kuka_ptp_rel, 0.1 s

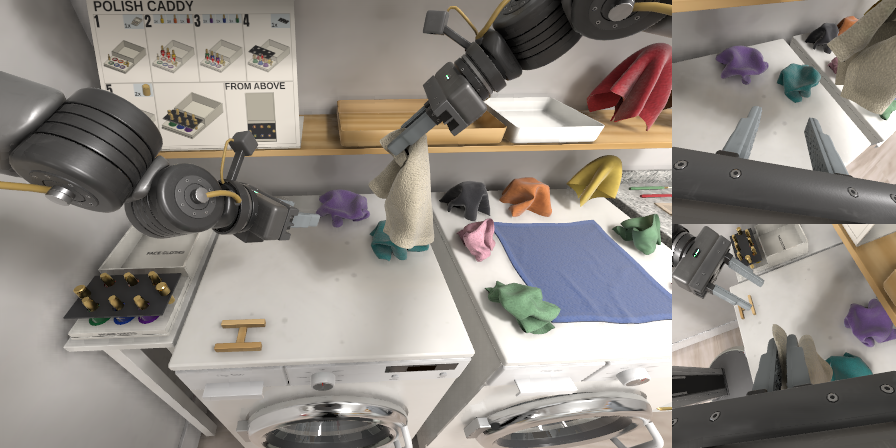R joints 128 39 -105 100 -45 38 -86, 542 -121 361, 12 65 -75, 99 -16 1, 7. L joints 128 27 -117 134 -34 -30 -30, 509 39 255, 60 -55 -58, -66 -75 3, 50. Torso joints 703. Base. Head -3 41. Camera 134 -4 556, 75 -4 -66, -5 -100 0

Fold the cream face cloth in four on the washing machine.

R: PTP_REL {A1 0.22, A2 -0.52, A3 -0.96, A4 -1.86, A5 -0.33, A6 3.15, A7 -3.59}
R: GRIP(6.4)
L: PTP_REL {A1 -0.59, A2 -0.04, A3 0.59, A4 0.03, A5 0.75, A6 -0.25, A7 -1.43}
